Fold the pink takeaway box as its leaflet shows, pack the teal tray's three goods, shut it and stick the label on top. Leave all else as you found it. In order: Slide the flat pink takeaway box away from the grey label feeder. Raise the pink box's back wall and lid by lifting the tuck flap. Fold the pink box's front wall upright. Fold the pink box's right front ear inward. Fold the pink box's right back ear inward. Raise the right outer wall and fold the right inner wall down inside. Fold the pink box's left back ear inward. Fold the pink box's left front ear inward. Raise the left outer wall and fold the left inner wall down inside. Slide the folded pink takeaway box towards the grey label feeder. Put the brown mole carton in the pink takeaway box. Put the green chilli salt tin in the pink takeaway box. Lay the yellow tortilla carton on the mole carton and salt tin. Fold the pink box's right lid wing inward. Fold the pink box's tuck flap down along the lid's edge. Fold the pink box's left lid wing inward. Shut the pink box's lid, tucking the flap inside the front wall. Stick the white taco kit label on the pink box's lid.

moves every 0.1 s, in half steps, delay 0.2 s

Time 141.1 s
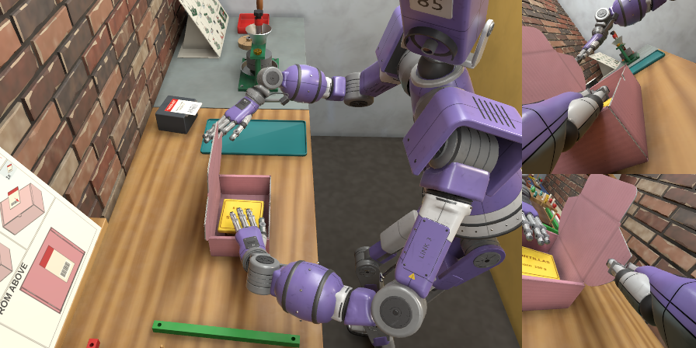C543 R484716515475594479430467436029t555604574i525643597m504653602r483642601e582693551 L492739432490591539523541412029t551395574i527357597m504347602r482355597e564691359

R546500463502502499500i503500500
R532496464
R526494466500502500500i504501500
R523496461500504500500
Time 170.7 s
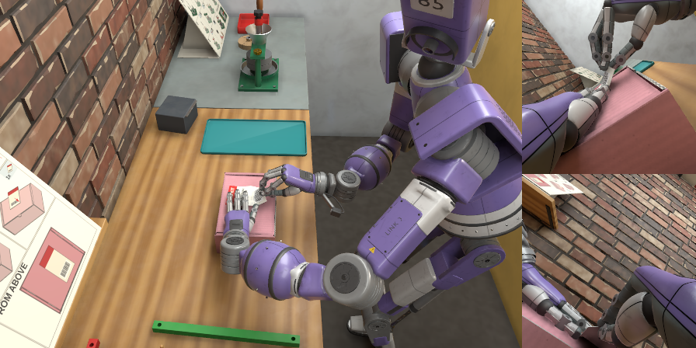C543 R501716461413550502450413501000t515539624i522548625m504552624r487548621e605710517 L485739446498591542504542409033t554395574i527351590m504343597r482351592e542681367

Rt500499500i499500500m500501500r500501500 Lt502502501i500508510m500507508r499506508
Rt500498500i500501500m500502500 Lt503502501i500509511m500507508
Rt500498500i500502501m500503500r500502500 Lt502501501
Rt501497500i500503501m500504500r500503500 L503520501i500509511m500507508r499506507
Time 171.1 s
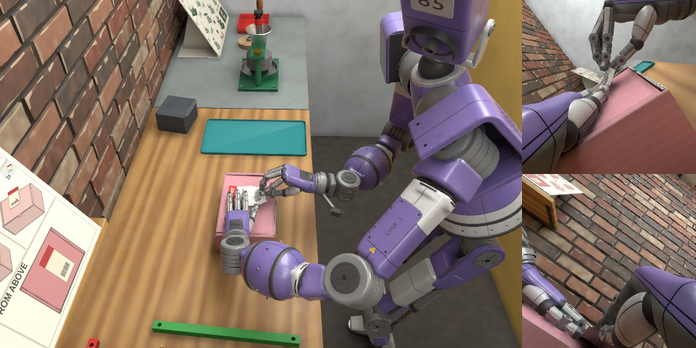C543 R501716461413550502450413501000t514537624i520549625m504553624r487549621e605710517 L485739446498591542504542409033t555396574i527353592m505344599r482352594e542681367

Rt501495500i500509501m500506500r500508500 Li500510511r499506507
Rt502490500i500515501m500509501r500514501 Lt502501500i500510511m499508508
Rt502490500i501514501m500506501r500511500 Li500510511m499508508r499505505
Ri501511500 Li499511512m499508508r499505505
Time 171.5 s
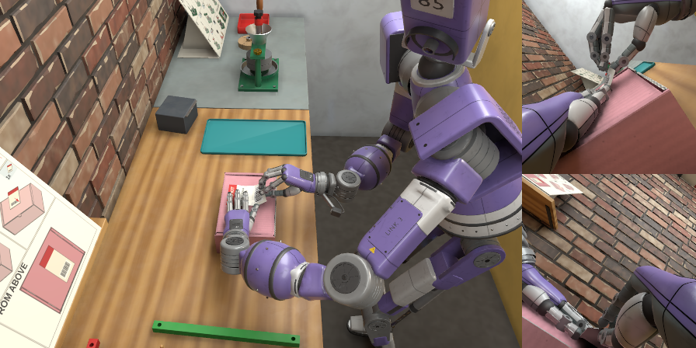C543 R501716461413550502450413501016t515529624i520558627m504562625r487560622e605710517 L485739446498590543503543410032t556396575i528354594m505345600r483353596e542682368

Rt500501500i500503499m500501500r500502500 Lt501500500i499512512
Rt500504500 Lm499508509r499507507
Lr499508507
Lt502501500i498512511m499508509
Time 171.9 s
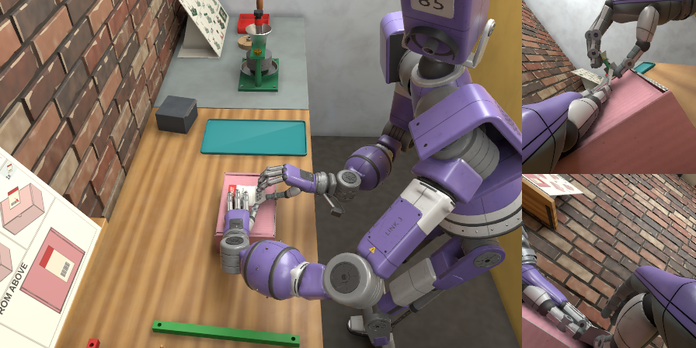C543 R501716461413550502450413501021t515528624i521564626m504563625r487564622e605710517 L485739446498590543503543410031t555396575i528356596m504346601r483354596e542682368

Li498512511r499508507
hold
Li498513512m500508509r499508508
R501500502
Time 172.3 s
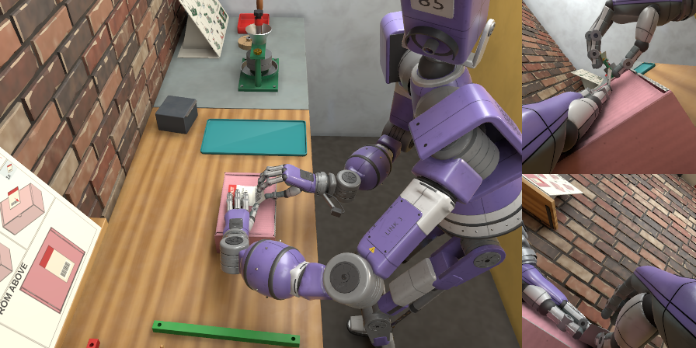C543 R501716461413550502450413501019t515529624i521564626m504563625r487564622e605710517 L485739447498590543503543410031t556397575i527356596m504346601r482356596e542682368

R507500500 Lt501500499i498513512
R518500499 Li498512512m500507507r499508509
R525500499
R531502498 Lt500499499i498513512
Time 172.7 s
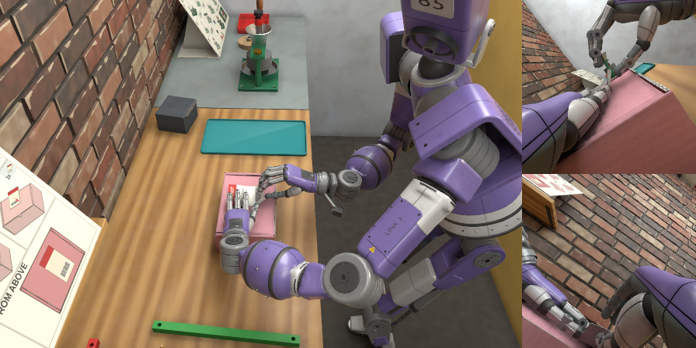C543 R504716461413550502450413501019t515529624i521564626m504563625r487564622e607710517 L485739447498590543503543410030t556396574i527357597m504346602r482356597e542682368

R536502497 Li498512512m500508508
R537500499 Lt501500500r499507508
R523500500 Lr499507508
Lt502501500i497512511
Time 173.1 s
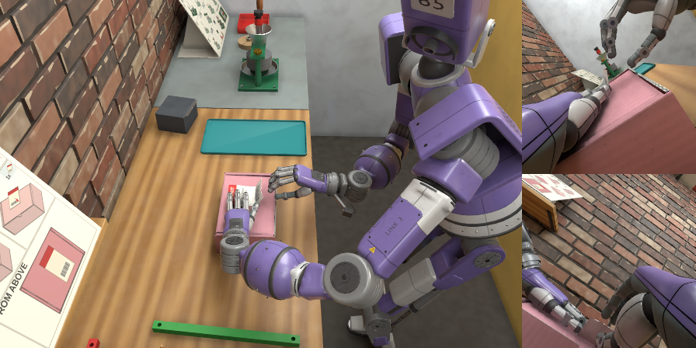C543 R510716461413550502450413501019t515529624i521564626m504563625r487564622e612709519 L485738447497590543503543410029t556396574i527357597m504347602r482356598e542682368

Lt503501500r499506507
Lt502501500m500507507r499506506
Lr499508508
Li497511510r499506506
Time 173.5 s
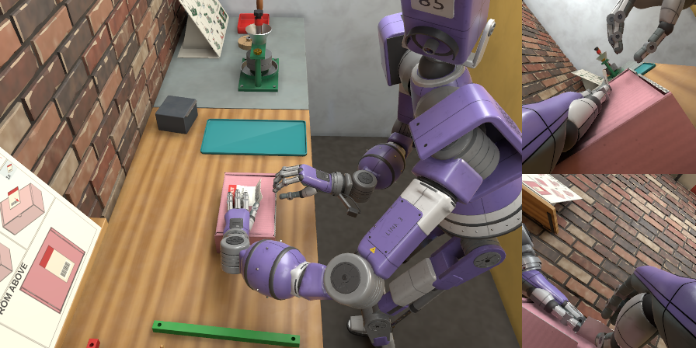C543 R512716461413550502450413501019t515529624i521564626m504563625r487564622e613709519 L485738447497590543503543410029t555396574i527358598m504347603r482356599e542682368

Lm500506506
R496502500 Li498510509r499505504
Li498509509r500505504
Lr500505504
